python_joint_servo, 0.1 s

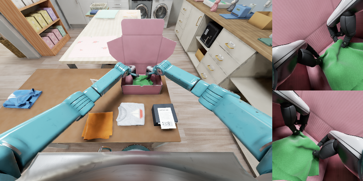R joints 63 18 -67 61 43 -45 40, 645 -88 834, 0 20 -98, 99 15 4, 0, tips 15 38 124, 16 55 125, 6 44 64. L joints 55 2 -48 55 20 -47 35, 653 12 837, 9 -20 -98, -98 16 -13, 0, tips 17 -43 124, 16 -56 125, 7 -45 64. Torso joints 320. Base. Head 0 54. Camera 136 0 1365, 58 0 -81, 0 -100 0
right.servo_j([1.100, 0.318, -1.175, 1.067, 0.751, -0.787, 0.693])
right.gripper.move(0.000)
right.move_thumb(0.015, 0.038, 0.124)
right.move_index(0.016, 0.055, 0.125)
right.move_middle(0.006, 0.044, 0.064)
left.servo_j([0.956, 0.039, -0.832, 0.960, 0.357, -0.825, 0.609])
left.gripper.move(0.000)
left.move_thumb(0.017, -0.043, 0.124)
left.move_index(0.016, -0.056, 0.125)
left.move_middle(0.007, -0.045, 0.064)
torso.move(0.320)
base.move(0.000, 0.000, 0.000)
head.move(-0.001, 0.949)

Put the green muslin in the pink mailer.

right.gripper.move(0.017)
right.move_thumb(0.015, 0.022, 0.125)
right.move_index(0.015, 0.071, 0.126)
right.move_middle(0.006, 0.043, 0.070)
left.gripper.move(0.014)
left.move_thumb(0.016, -0.025, 0.125)
left.move_index(0.015, -0.069, 0.125)
left.move_middle(0.007, -0.044, 0.073)
